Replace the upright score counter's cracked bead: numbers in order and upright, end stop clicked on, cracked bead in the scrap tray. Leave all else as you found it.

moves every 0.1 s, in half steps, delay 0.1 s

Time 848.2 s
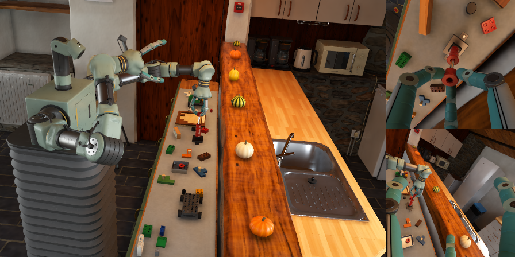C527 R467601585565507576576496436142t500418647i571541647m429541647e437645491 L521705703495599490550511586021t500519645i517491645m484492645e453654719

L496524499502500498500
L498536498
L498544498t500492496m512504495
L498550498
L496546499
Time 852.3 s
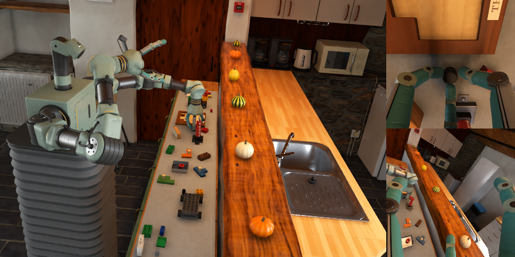C527 R467601585565507576576496435142t500418647i571541647m429541647e437646491 L515741731500600500590500544029t500524646i519489646m481489646e445670727

Lt500498500i498501500m502501500
Lt500497501i500500501m499500501
Lt500501500i499501500m502501500
L498494498t500496498i493504497m507504497
L498478498t500490495i487508493m514508493
L497456496i486507493m514508493
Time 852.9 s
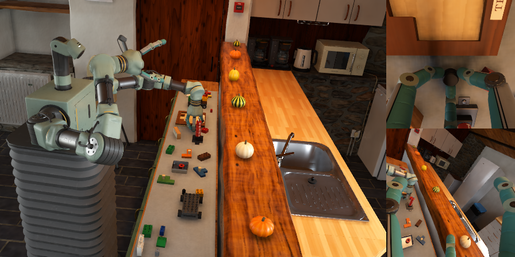C527 R467601585565507576576496436142t500418647i571541647m429541647e437646491 L515742731500600500590500544022t500520645i517491646m484491646e445670727

L499422490i487507494m513507494
L499394480t500491497
L503372461
L506362443
L511362420
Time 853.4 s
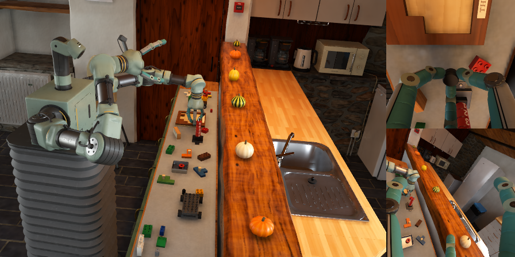C527 R467601585565507576576496436142t500418647i571541647m429541647e437646491 L516726728501600500590499544020t500519646i516491646m484492646e444661728

L515372403
L515392393
L515416391
L513452405
L508484428
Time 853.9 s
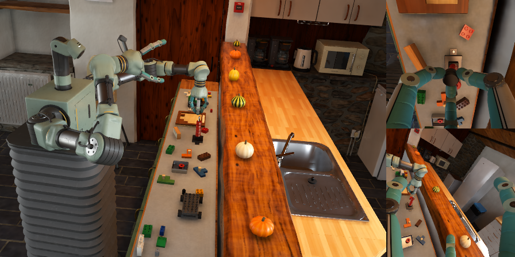C527 R467601585565507576576496435142t500418647i571541647m429541647e437646491 L519704710501600500590499544020t500519646i516491646m484492646e450652722

L504500455
hold
L499500490
hold
hold
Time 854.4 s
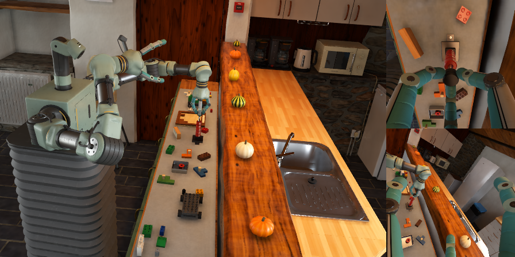C527 R467601585565507576576496436142t500418647i571541647m429541647e437645491 L520704703500600500590500544020t500519646i516491646m484492646e452652721

hold
L495504497
L495510497
L495518497
L496520499
L496516499
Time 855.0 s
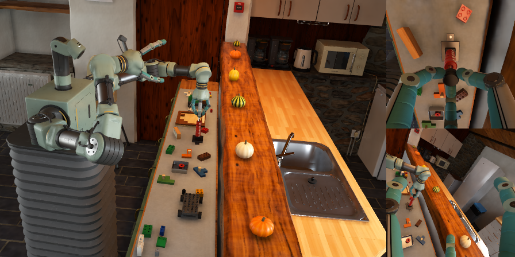C527 R467601585565507576576496436142t500418647i571541647m429541647e437645491 L520707703500600500590500544020t500519646i516491646m484492646e452654721

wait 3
Lt500493497i490504496m510505495
L498496498t500498499i497501499m503502499
L498494498t500501500i501500500m499500500
L498498498t500502500i502499500m498499500
L498520498t500503500i503499500m497498500
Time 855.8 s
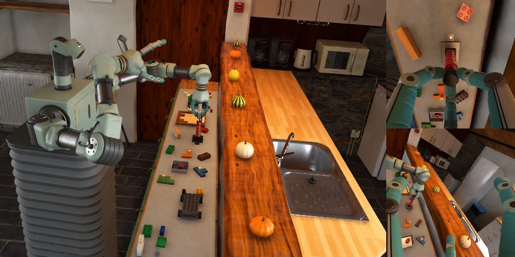C527 R467601585565507576576496436142t500418647i571541647m429541647e437645491 L520708703500600500590500544022t500520646i517490646m484491646e451654721

L498546498500502500500t500504500i503498500m497498500
L496574499t500506500i505497500m494496500
L498590500i504497500
L498592500
L498584500500500500500i502498500
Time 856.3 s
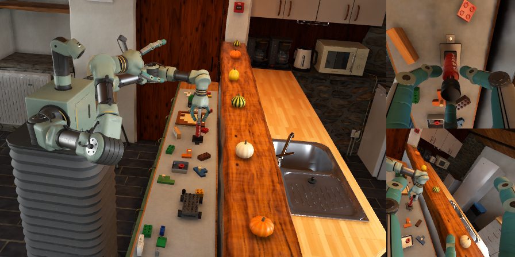C527 R467601585565507576576496435142t500418647i571541647m429541647e437645491 L520717703500600500590500543035t500526646i522488646m478488646e452659721

L496568499
L495550497t500501500
L495538497
L498532498
L496536499
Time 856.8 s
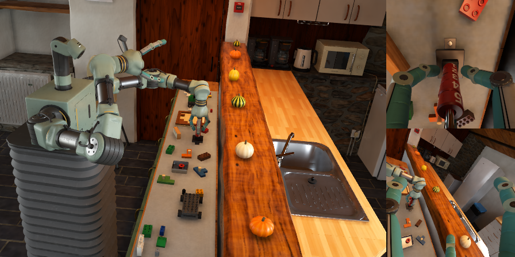C527 R467601585565507576576496436142t500418647i571541647m429541647e437645491 L521730703500600500590500543039t500528646i524486646m476487646e452666721

L496544499
L496542501
L496542501
hold
L494540501
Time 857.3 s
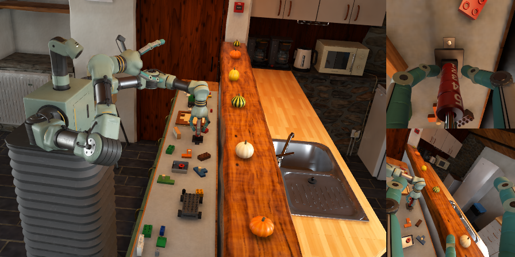C527 R466601584565507576576496435142t500418647i571541647m429541647e437646491 L521731703502600499590499543039t500528646i524486646m476486646e452667721

L494524501
L494502501
L494476501
L496446501
L496412501
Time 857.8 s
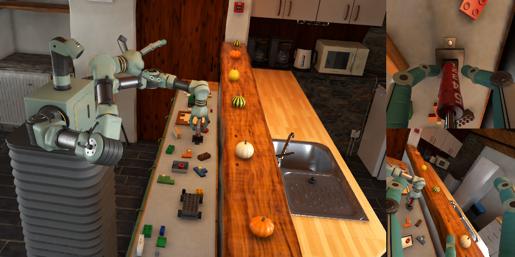C527 R467602585565507576576497435142t500418647i571541647m429541647e437646491 L521729703500600499590500543039t500528646i524486646m476486646e452665721

L494388499
L492386497
L494402497
L496434499
hold
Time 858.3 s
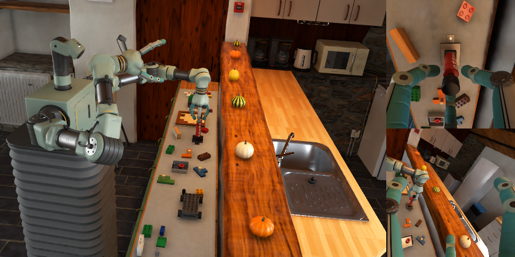C527 R466601585565507576576496435142t500418647i571541647m429541647e437645491 L520712703500600500590500543039t500528646i524486646m476486646e451657721

L500484498
hold
hold
hold
hold
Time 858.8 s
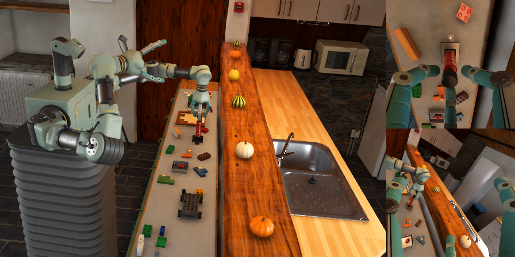C527 R467601585565507576576496436142t500418647i571541647m429541647e437645491 L521709703500600500590500543039t500528646i524486646m476486646e452655721

L496496499
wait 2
L496496501
hold
L496496499
hold
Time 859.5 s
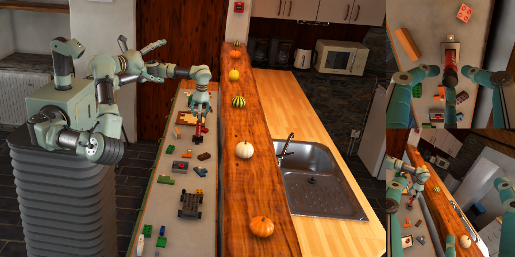C527 R467601585565507576576496436142t500418647i571541647m429541647e437645491 L520709703500600500590500543039t500528646i524486646m476486646e452655721

hold
Lt500493500i494504500m504502500
Lt500490500i491505500
Li495503500
Lt500496500i496502500m504502500
Lt500501500i498501500m504502500
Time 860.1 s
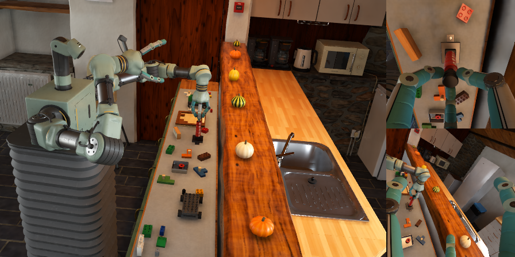C527 R467601585565507576576496435142t500418647i571541647m429541647e437645491 L520709703500600500590500543025t500519646i518490646m480489646e452655721

Lm504502500
Lt500498500i498501499m502501499
Lt500496499i496502498m503502498
L496494499
L496492499
L496488499
hold
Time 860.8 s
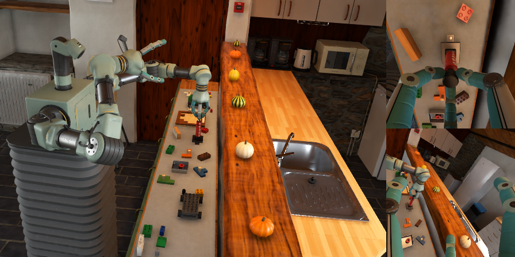C527 R467601585565507576576496435142t500418647i571541647m429541647e437645491 L520709703500600500590500543022t500519646i516490646m482490646e452655721

hold
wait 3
Lt500499499i498501499m502500499
L498492498t500499500i501500500m501500500
Lt500501500i501499500m499499500
L497488496t500503500i503498500m497499500
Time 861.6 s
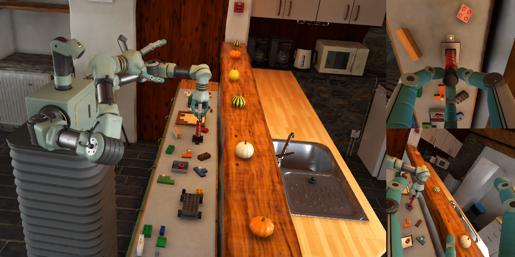C527 R467601585565507576576496435142t500418647i571541647m429541647e437645491 L520708703500600500590500543024t500519646i517490646m482490646e452654721

L495476497502500498500t500504500i503498500m496498500
L495460497503500494500t500509500i507496500m493496500
L494450497506500483500t500516500i514492500m486492500
L490446497510500470500t500519500i517491500m485491500
L487444496513500462500
